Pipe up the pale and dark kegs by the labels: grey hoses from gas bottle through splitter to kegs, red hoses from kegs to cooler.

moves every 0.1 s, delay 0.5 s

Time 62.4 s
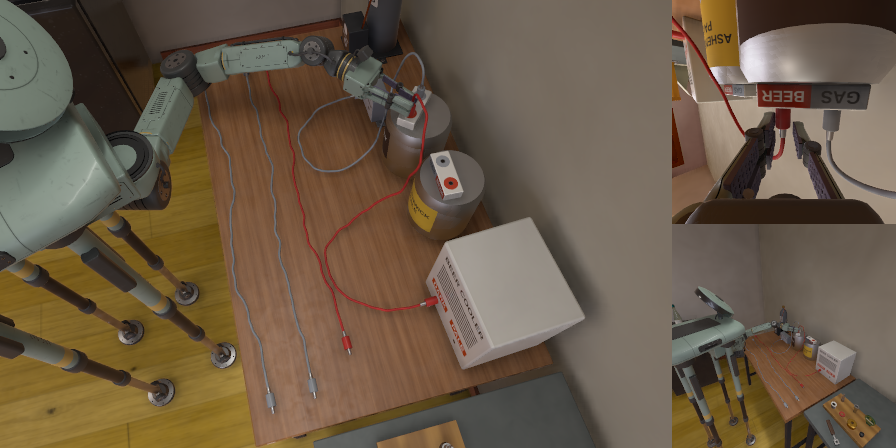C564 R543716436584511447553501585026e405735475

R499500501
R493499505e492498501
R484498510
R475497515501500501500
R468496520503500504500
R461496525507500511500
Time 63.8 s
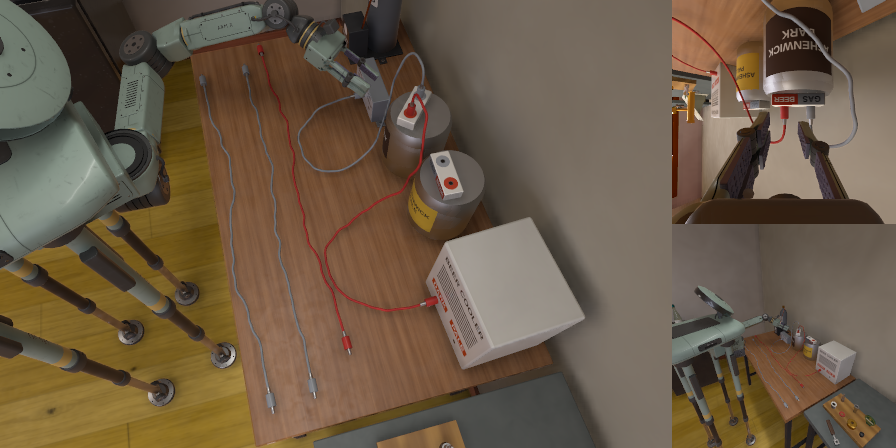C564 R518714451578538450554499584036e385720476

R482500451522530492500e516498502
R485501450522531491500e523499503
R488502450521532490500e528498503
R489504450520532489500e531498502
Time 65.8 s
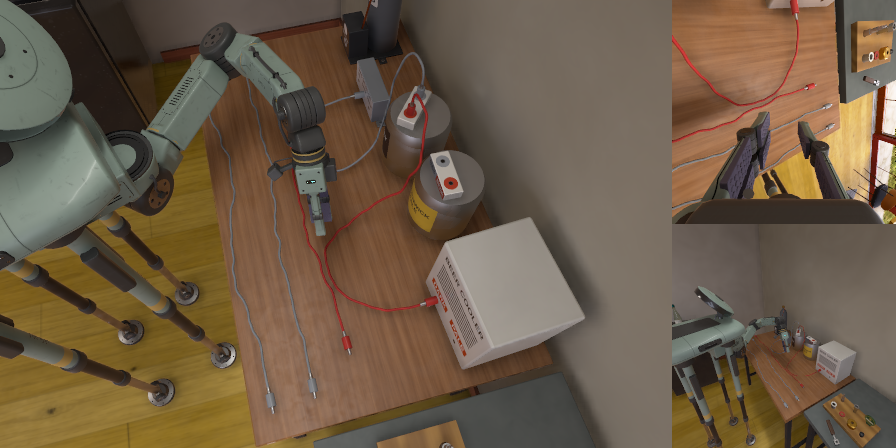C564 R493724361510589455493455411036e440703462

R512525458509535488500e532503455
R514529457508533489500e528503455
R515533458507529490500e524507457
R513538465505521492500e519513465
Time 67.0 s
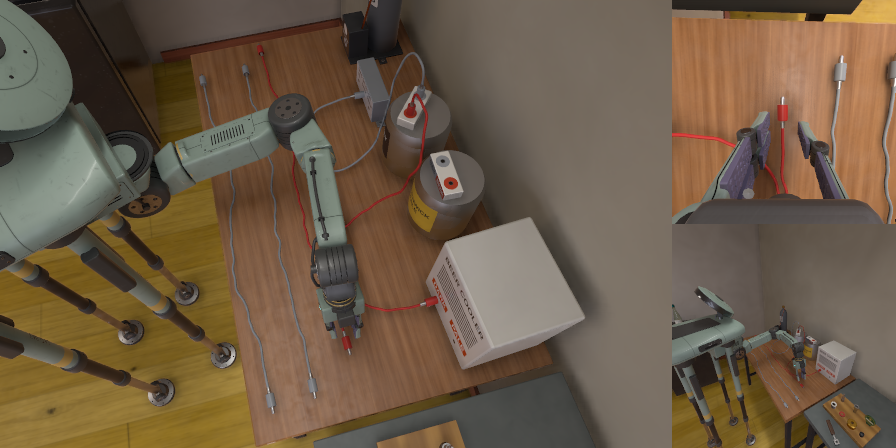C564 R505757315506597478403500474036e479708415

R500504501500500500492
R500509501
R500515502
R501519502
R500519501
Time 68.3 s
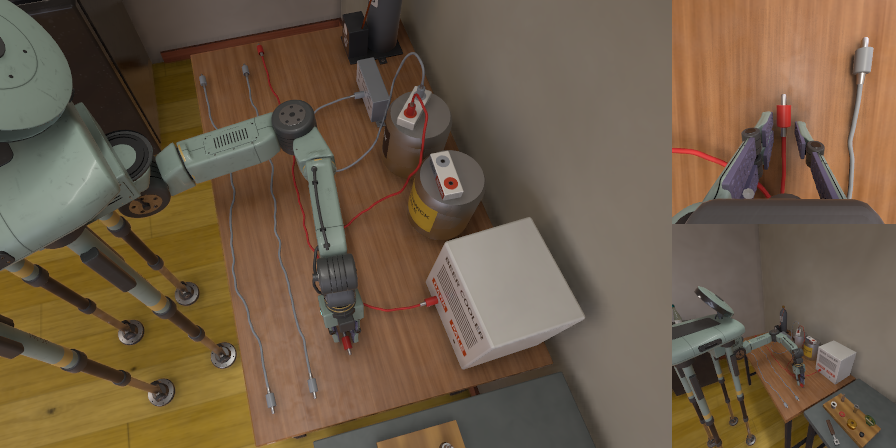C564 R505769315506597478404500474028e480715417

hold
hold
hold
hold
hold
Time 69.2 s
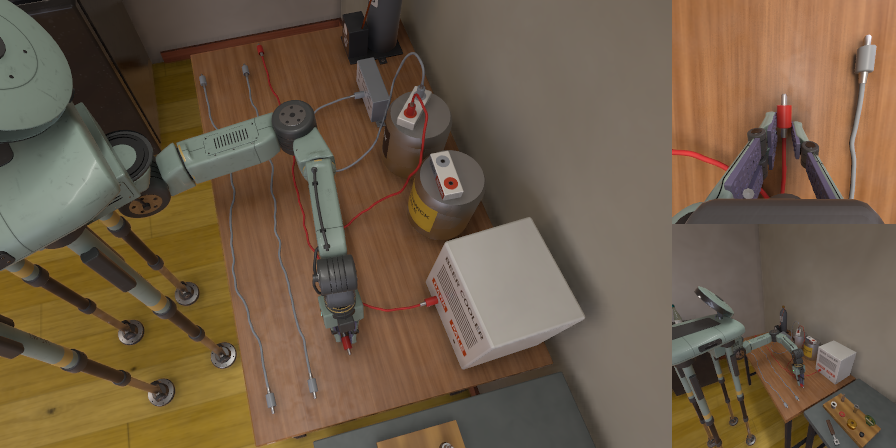C564 R505770315506597478404500474018e480715417

R502472499500496500500
R505465498500489500500e499479495
R513469494500479500500e500476489
R521478489500470500500e502478482
R529490485500464500500e505484473
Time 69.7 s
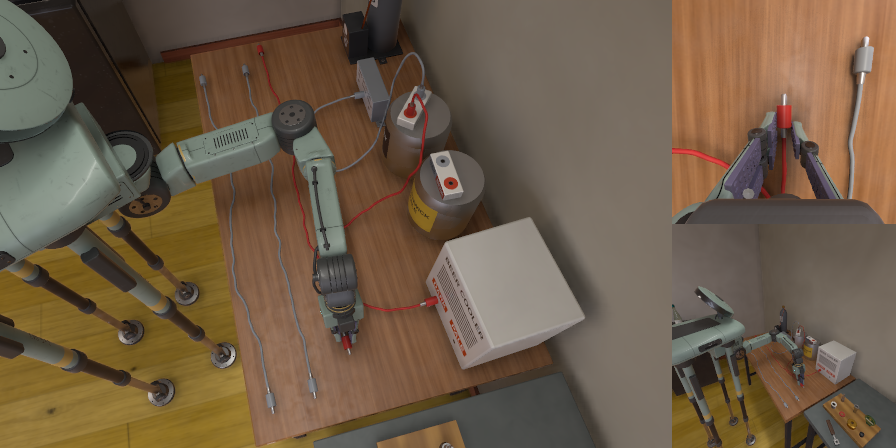C564 R505768315506597478404500474018e480715417

R532499484500463500500e505488471
R534505485500462500500
R534507486500462499500
R533509487500462499500
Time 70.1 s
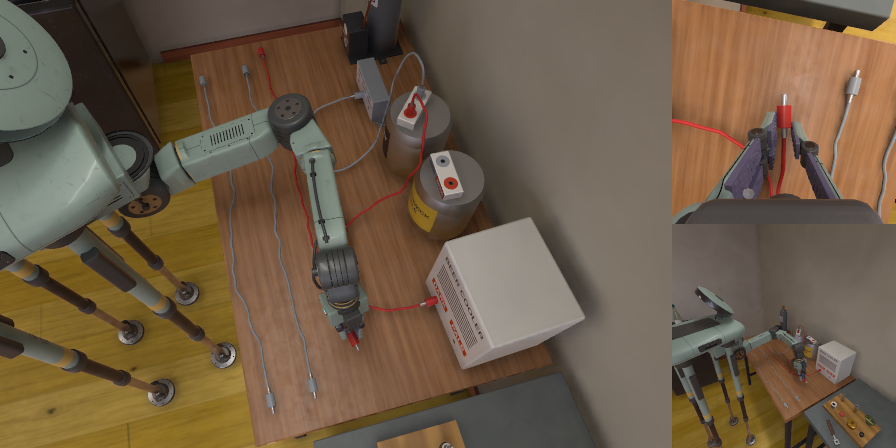C564 R509755314511597480412500453018e479707414

R534511489500462499500e503500464
R535511492500462499500e502502463
R535510496500464499500e501505464
R534511500500469499500e500507468
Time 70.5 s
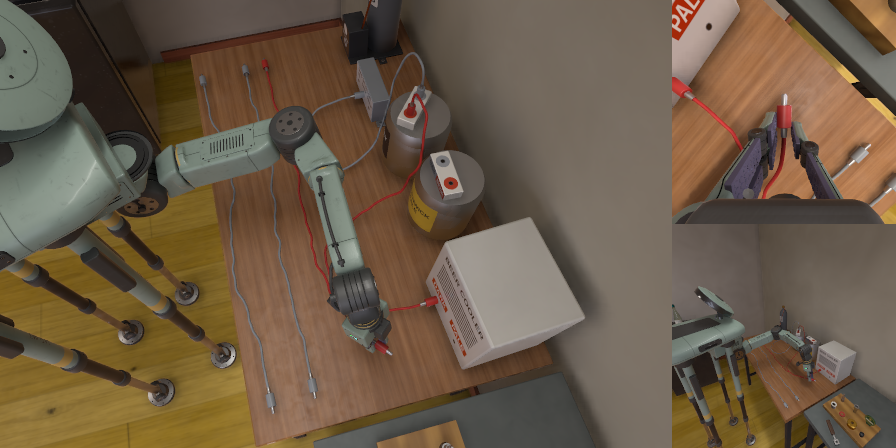C564 R522755307519598488448500414018e482702402

R532511503500477499500
R526508505500487499500
R519505506500495499500
R511503504
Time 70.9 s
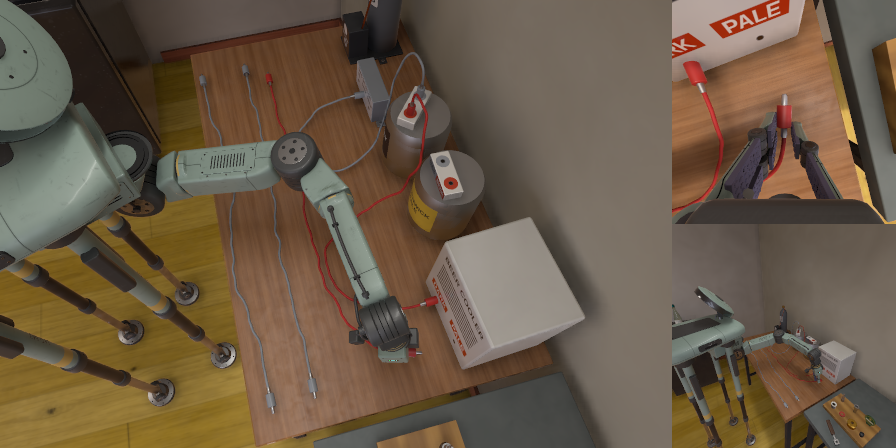C564 R537759303523597500501500400018e483703386

R503502501500500500500
R500501500
hold
hold
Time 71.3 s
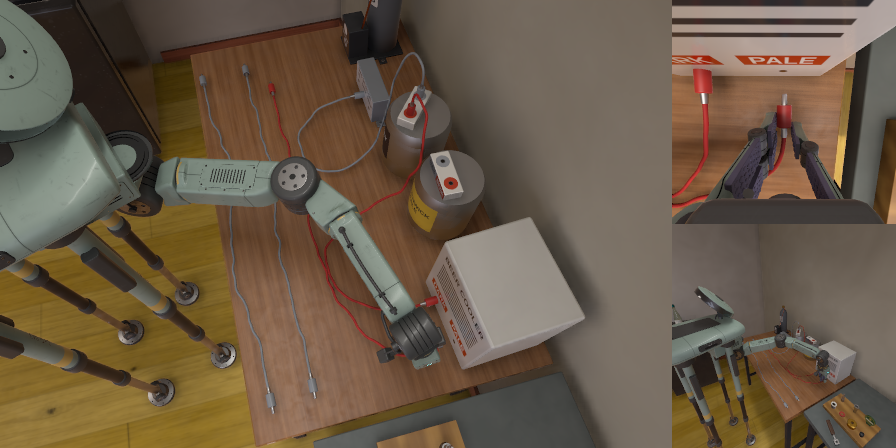C564 R549763304522597507529500404018e483706374

R505501501
R510501503
R511501503
R511500503
R510499503500499499500
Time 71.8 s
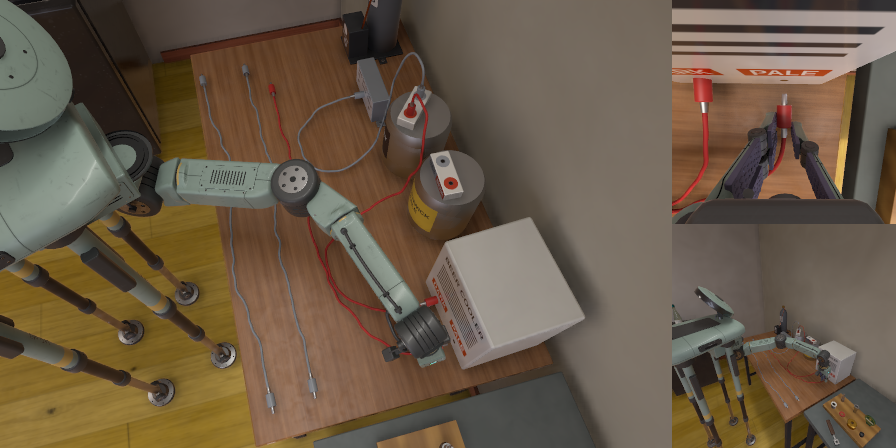C564 R550763305522597507529500404018e483707373

R509499504500499498500
R510501505
R511501506501500497500
R511501507501499497500
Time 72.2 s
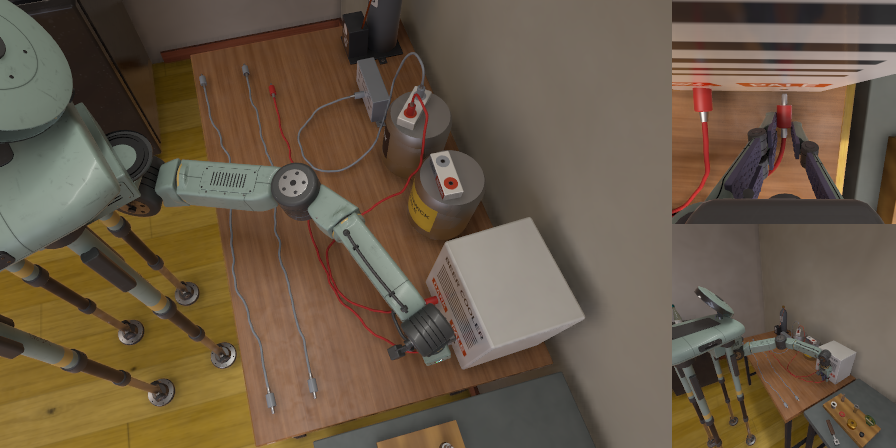C564 R554764306522597507529500404018e483708372

R513501508501499496500
hold
hold
R506500504501499499500
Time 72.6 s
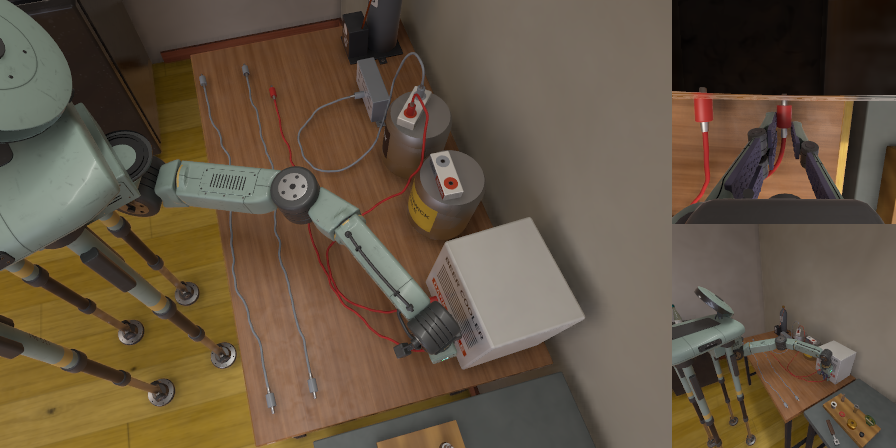C564 R557764307522597507530500405018e483709370

R503500501500500500500
R500500500500500500500
R498500499499500500500
R498500499
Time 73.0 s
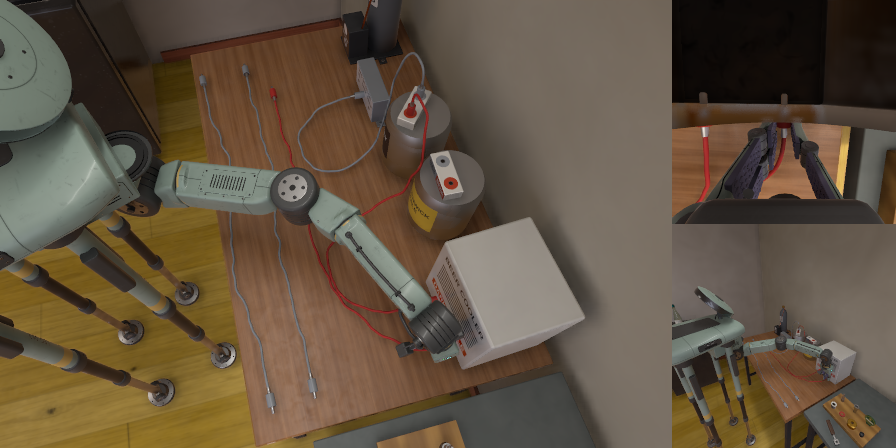C564 R558764307523597507530500405018e483709370

R498500499500500501500
hold
hold
R500500500500500500500
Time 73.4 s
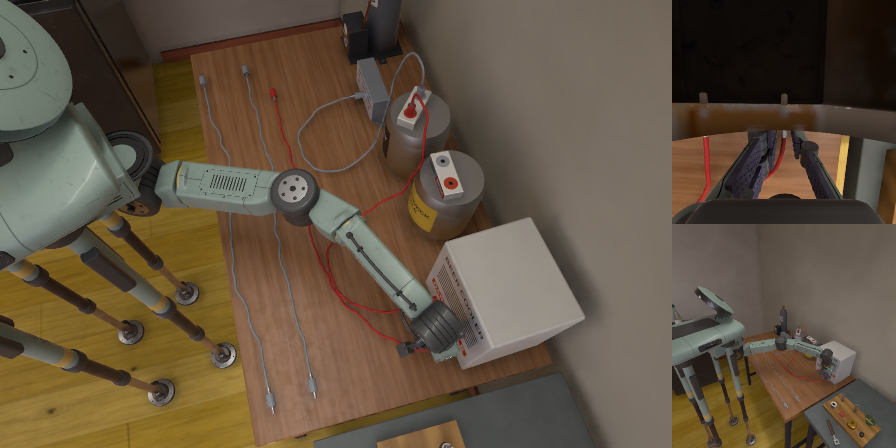C564 R558764307523597507530500404018e483709369

hold
hold
hold
R499500499500500500518
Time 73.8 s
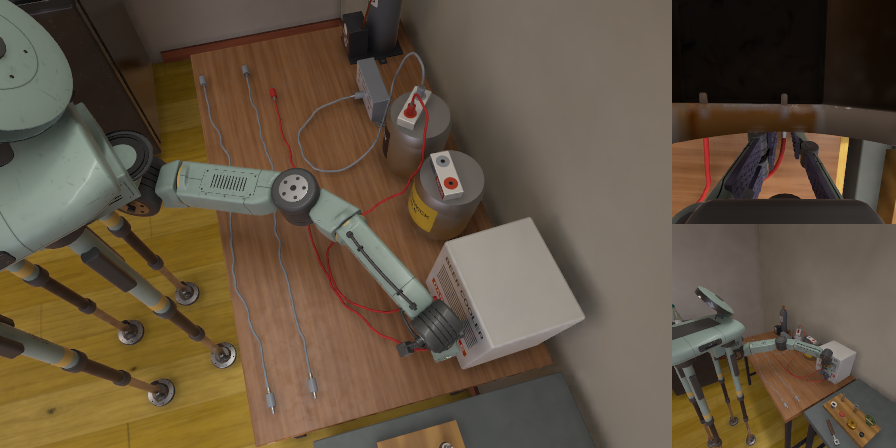C564 R558764307522597507530500404018e483709370

hold
R497500498
R498500499500500501500
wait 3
R500500500
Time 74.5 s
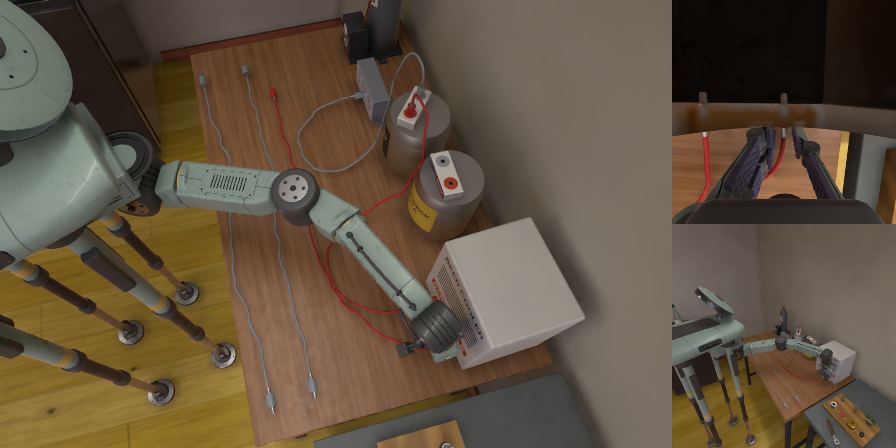C564 R557764307522597507529500404023e483709369

hold
R499494499
R497487499
R494477501
R491471504
R485468516
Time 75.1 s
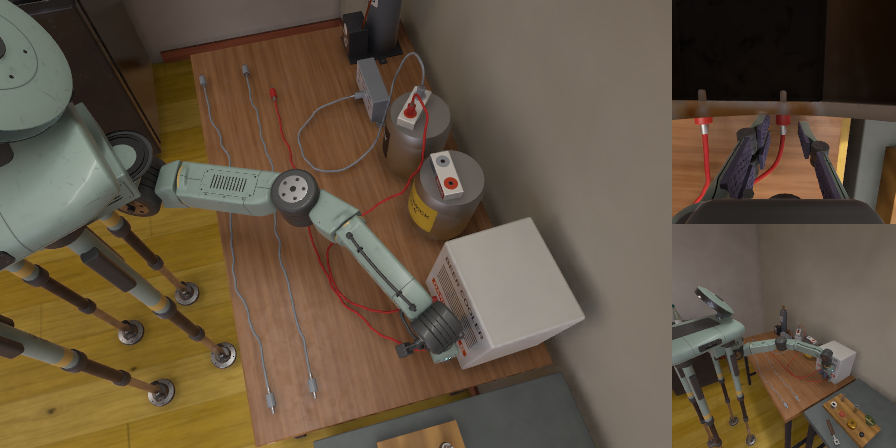C564 R557763307522597507529500404036e483709369

R478470530e499477546
R474474543e496477560
R470478550e492481565
R468482555e488485567
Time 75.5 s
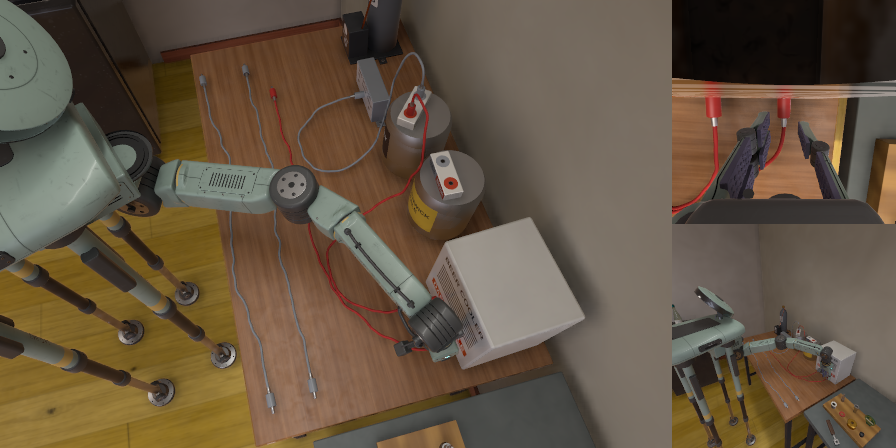C564 R555757307522597507530500404036e482707370

R468486556e483488564
R468488558e479490562
R468489559e474492560
R469490558e471494557
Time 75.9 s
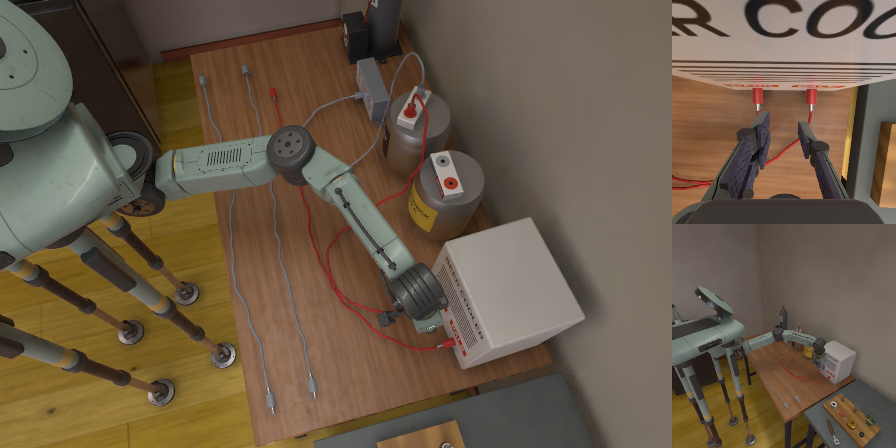C564 R547746318522597506529500404036e482698387

R469493557500499501500e468497553
R469494559500495501500e464498552
R469495559500490502500e462499547
R469496558499485502500e460499542
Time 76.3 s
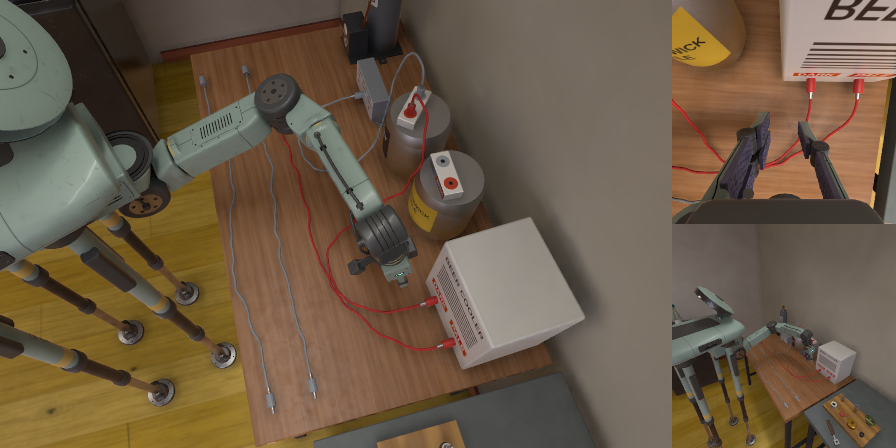C564 R532739344523597506529499404036e475693414

R469498558499481502500e457499539
R469498559499479502500e455500536
R468499559499478502500e453501533
R469500558498478502500e451504530
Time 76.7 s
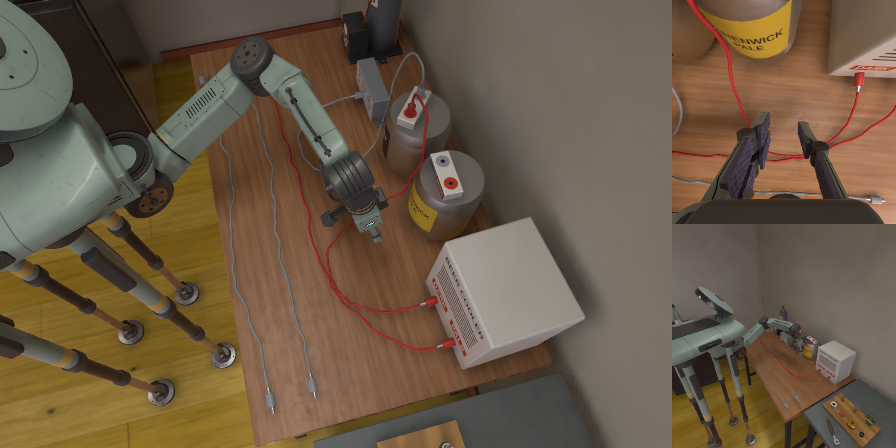C564 R520735368523597507534499406036e462691438

R469501559498478502500e449505526
R469502560499478502500e448506523
R468503560499478502500e447506519
R469504558499478502500e448508516
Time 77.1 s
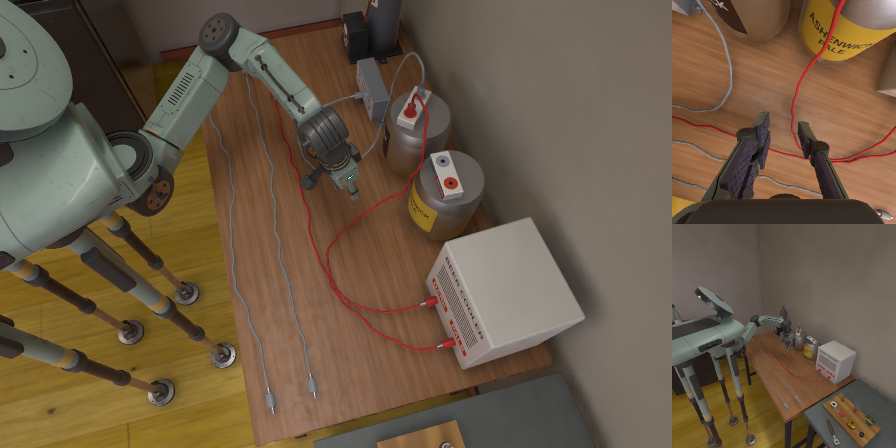C564 R507734393519598511558498418036e443690455

R469506559499477501500e449510512
R470507557499478501500e451509508
R469508558499478502500e447496501
R469509558499479502500e450491496
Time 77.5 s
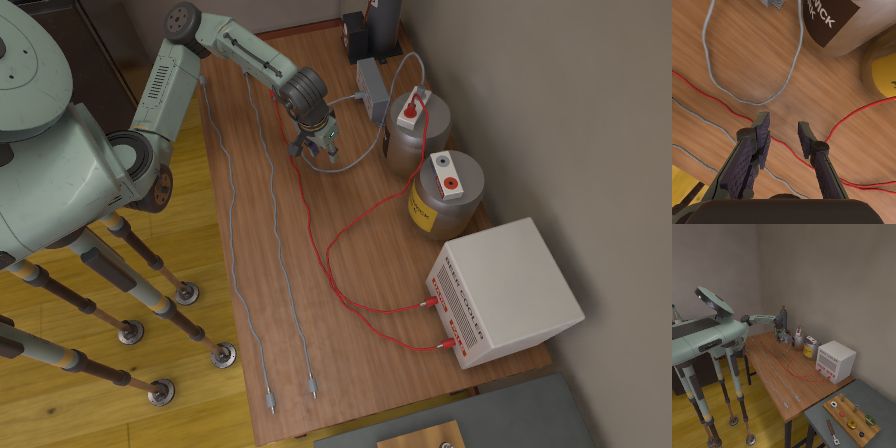C564 R494735418513598513580497440036e422693467

R470510557499479501500e456498496
R471513556499479501500e463507498
R470516557499478501500e468511498
R471519554499481501500e472511497
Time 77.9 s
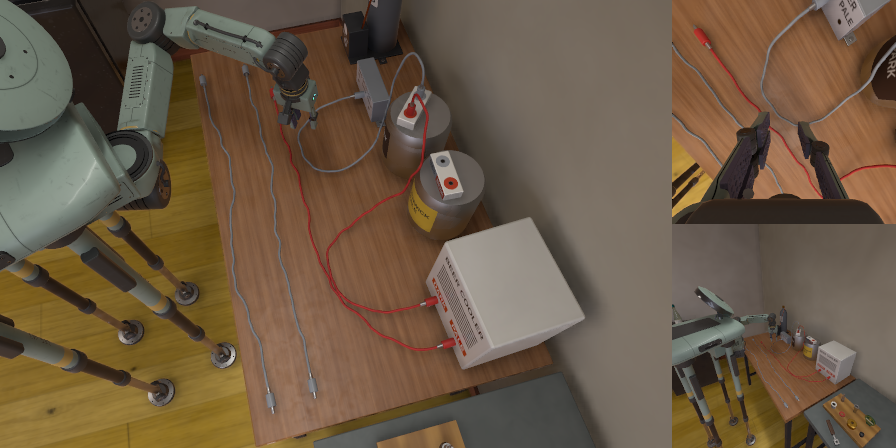C564 R481737442507599514595497469036e400697473

R473522551500485501500
R479526540500490501500
R485529528500494500500
R493526514
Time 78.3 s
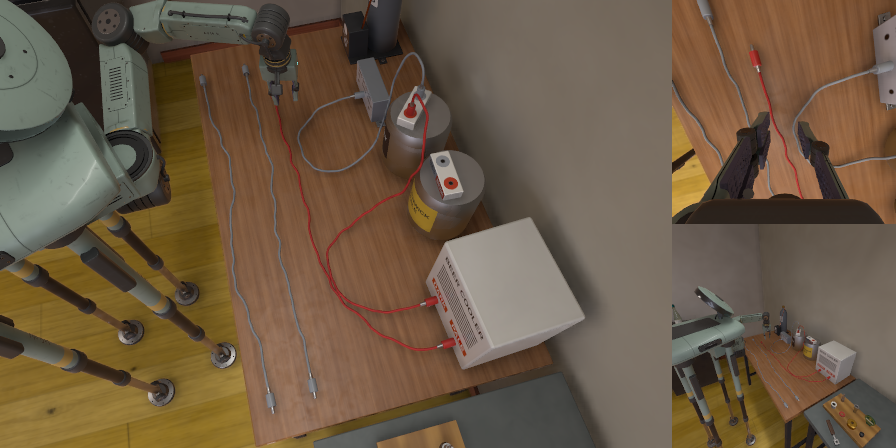C564 R469741464502599513600499496036e381696471

R499519505501500500500
R500511500
hold
R500501500
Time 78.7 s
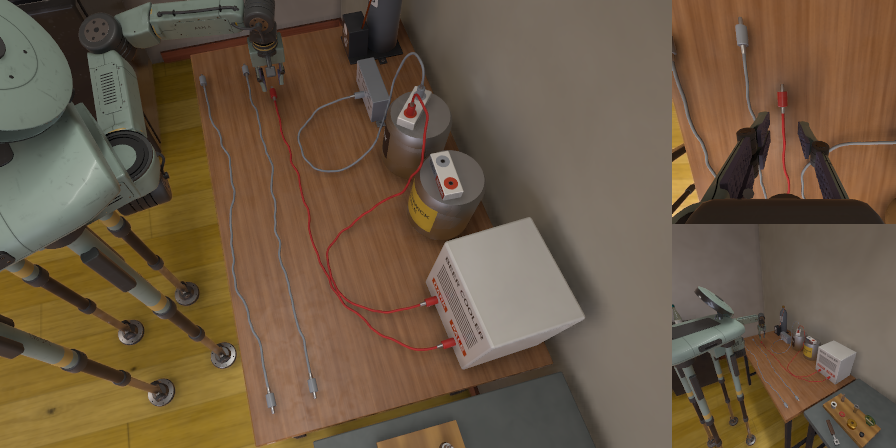C564 R458752486498599511598500520036e370702471

hold
hold
hold
R501504500500500500492
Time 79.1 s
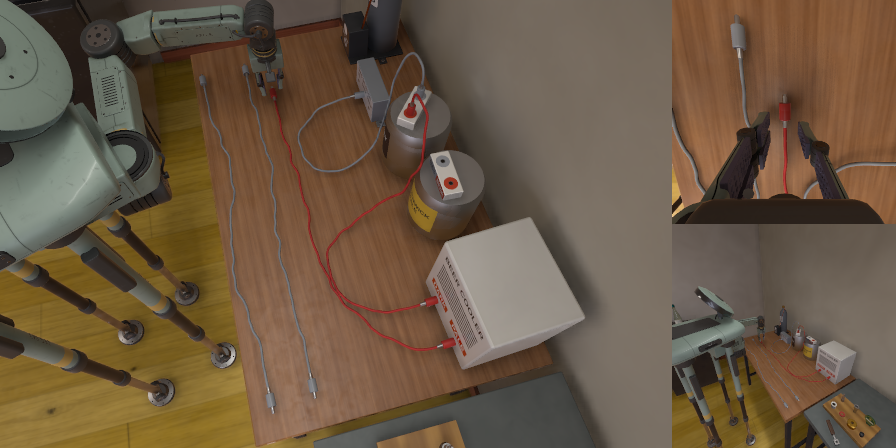C564 R456759488498599512598500521036e368707471

R501508500e501499500
R502514500500499500500
R501518500
R501519500
R501516500
R501511499
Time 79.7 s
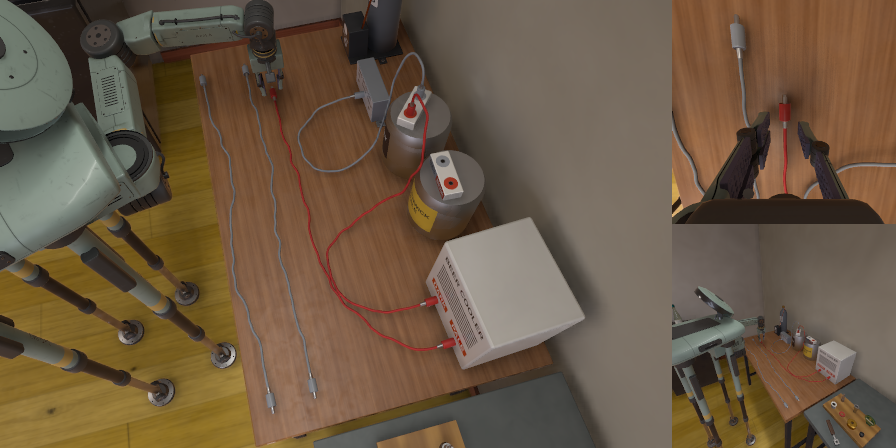C564 R457760488498599512598500521035e368708471

R500508499
hold
hold
R500500501500500500482
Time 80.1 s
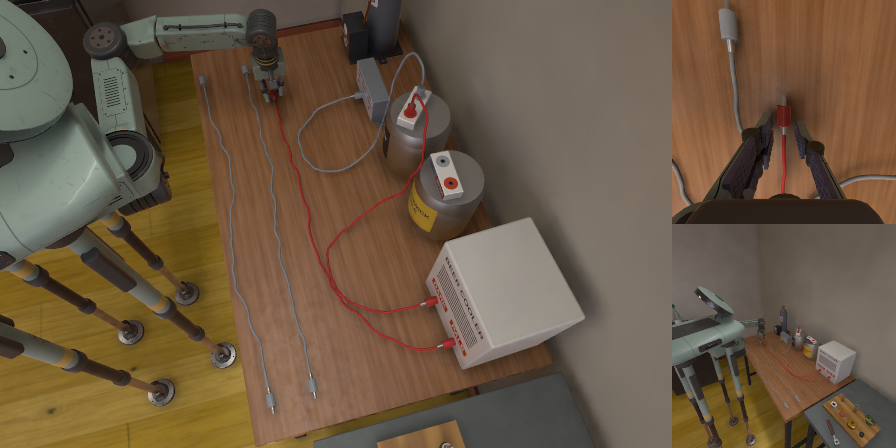C564 R457767488497599512598500522028e369710472

hold
R500500500
hold
hold
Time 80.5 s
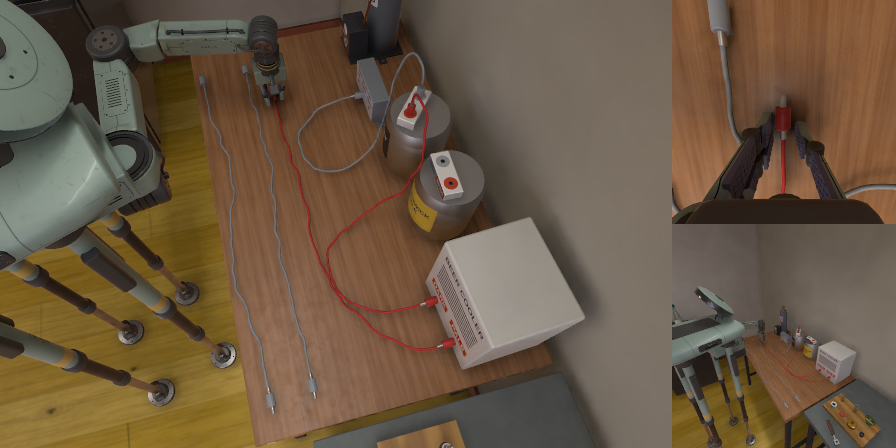C564 R457770488497599512598500522028e369712472

hold
hold
hold
R500493500500502500500
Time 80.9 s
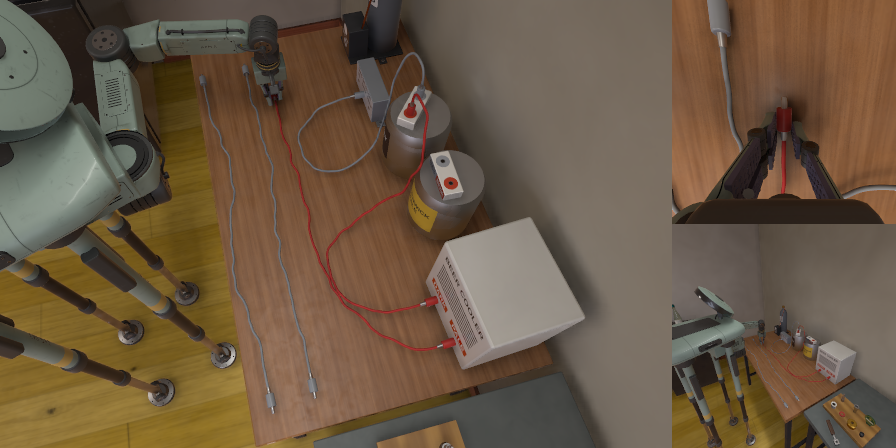C564 R457770488497599512598500522019e369712472

R501484500500503500500
R502471500500506500500e500484498
R503460500500510500500
R505450497501517499500
R508445492501523498500e501480496
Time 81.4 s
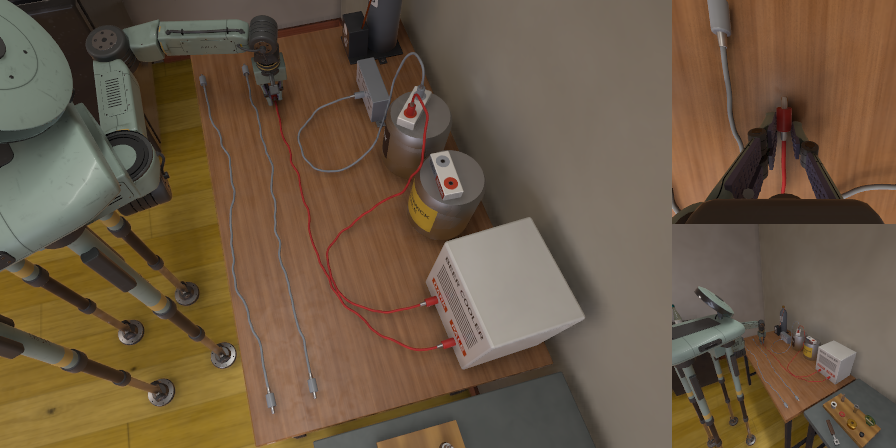C564 R457770488497599512598500522018e369712472

R510444486503529497500e502481496
R512447481504534497500e501486497
R513456478506537497500e501490498
R514463476507538497500e502494499
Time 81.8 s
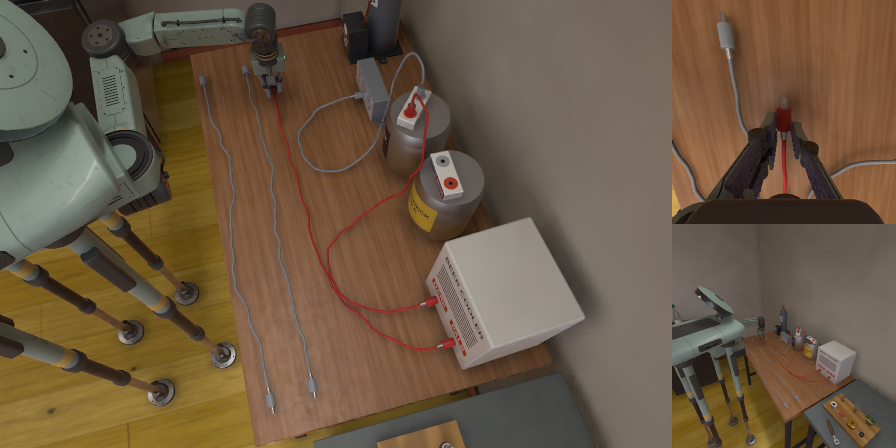C564 R458762488498599512599500515018e369707471

R514469476508537497500e503497500
R515471474509538497500e504499501
R516473473511538497500e505498501
R516474473512537497500
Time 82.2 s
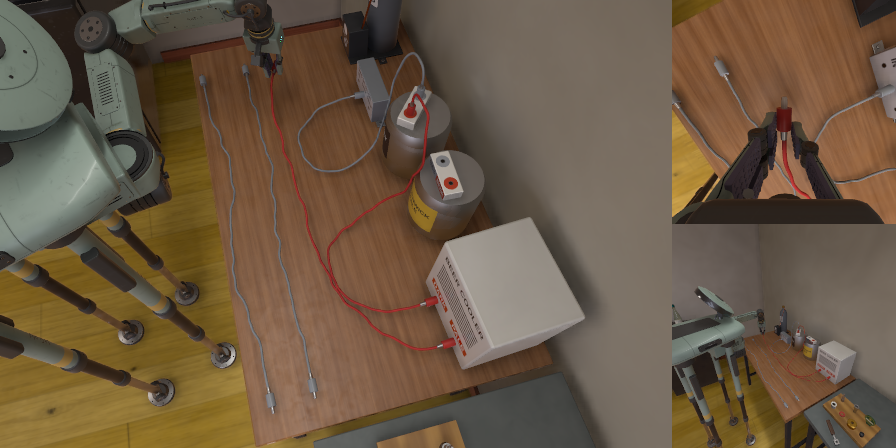C564 R462736483508599515596496473018e370700470

R517474473514536497500
R517474473514535498500
R518473472516535499500e516494502
R518473472516534499500e516492501
